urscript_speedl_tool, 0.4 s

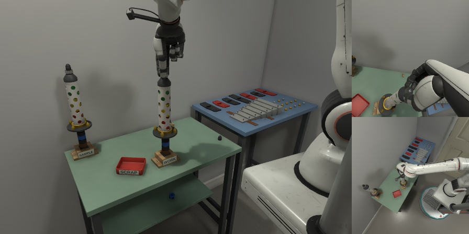R -46 212 849, -1 100 2, -5 -2 100, 18, tips 22 46 176, 34 83 177, 9 87 177, -14 61 80, -31 59 72. Base. Camera 1330, 0 42 91, 100 0 0

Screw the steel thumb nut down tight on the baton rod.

speedl(in_tool([0.004, 0.003, 0.000, -0.01, -0.02, 1.69]), a=5)
rq_move(250)
set_thumb([0.000, 0.000, 0.000])
set_index([0.000, 0.000, 0.000])
set_middle([0.000, 0.000, 0.000])
set_ring([0.000, 0.000, 0.000])
set_little([0.000, 0.000, 0.000])
set_base([0.000, 0.000, 0.000])
